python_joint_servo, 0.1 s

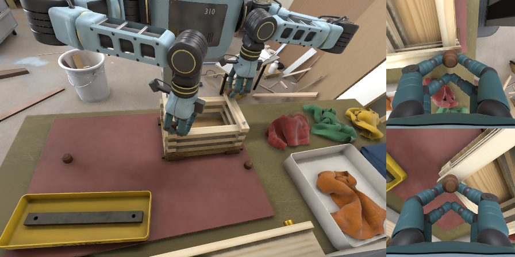R joints 100 33 -93 99 -82 91 102, 467 -93 159, 1 0 -100, -81 58 -1, 15, tips 18 -15 131, 19 16 131, -19 7 127, -19 -5 127. L joints 94 50 -83 138 -81 95 -98, 308 130 158, 0 0 -100, -99 11 0, 18, tips 20 17 130, 19 -18 131, -19 -5 127, -19 5 127. Torso joints 661. Base. Camera 790 -162 551, -62 20 -76, 17 98 12
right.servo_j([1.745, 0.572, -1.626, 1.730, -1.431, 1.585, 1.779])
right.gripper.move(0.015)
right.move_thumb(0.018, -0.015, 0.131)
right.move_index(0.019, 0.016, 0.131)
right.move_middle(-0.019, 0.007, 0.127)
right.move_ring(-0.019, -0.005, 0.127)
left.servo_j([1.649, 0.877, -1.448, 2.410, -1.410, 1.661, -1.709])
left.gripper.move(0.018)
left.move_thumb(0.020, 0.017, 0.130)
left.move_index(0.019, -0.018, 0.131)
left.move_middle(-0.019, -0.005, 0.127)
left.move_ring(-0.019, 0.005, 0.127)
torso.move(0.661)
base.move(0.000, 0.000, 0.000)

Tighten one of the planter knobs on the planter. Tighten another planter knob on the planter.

right.servo_j([1.746, 0.575, -1.626, 1.734, -1.430, 1.586, 1.778])
right.gripper.move(0.000)
right.move_thumb(0.019, -0.005, 0.127)
right.move_index(0.019, 0.003, 0.125)
right.move_middle(-0.019, 0.003, 0.124)
right.move_ring(-0.019, -0.001, 0.124)
left.servo_j([1.650, 0.874, -1.445, 2.412, -1.405, 1.660, -1.716])
left.gripper.move(0.003)
left.move_thumb(0.018, -0.003, 0.121)
left.move_index(0.019, 0.014, 0.114)
left.move_middle(-0.019, 0.010, 0.116)
left.move_ring(-0.019, -0.009, 0.116)
